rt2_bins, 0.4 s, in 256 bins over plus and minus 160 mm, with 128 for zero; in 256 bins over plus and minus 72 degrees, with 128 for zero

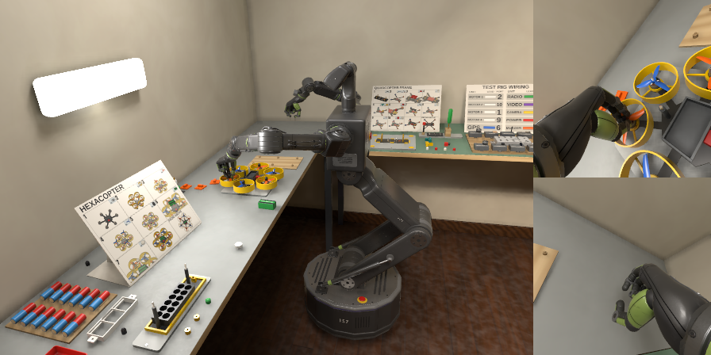R 399 -393 1009, 1 0 -100, 94 -34 1, 11, tips 17 29 106, 18 65 108, 6 44 74, -10 40 66, -21 39 59. L 556 200 882, 5 -3 -100, -89 46 -6, 2, tips 20 -37 123, 24 -57 126, 5 -51 124, -10 -43 56, -22 -42 51. Base. Camera -224 1730 1590, 33 -86 -39, -94 -33 -8

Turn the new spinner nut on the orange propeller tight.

0 128 128 128 128 128 128 227 128 128 128 128 128 128 128 128 128 128 128 128 128 128 128 128 129 128 128 128 156 227 131 137 130 130 118 130 128 122 129 128 128 128 128 128 128 128 128 128
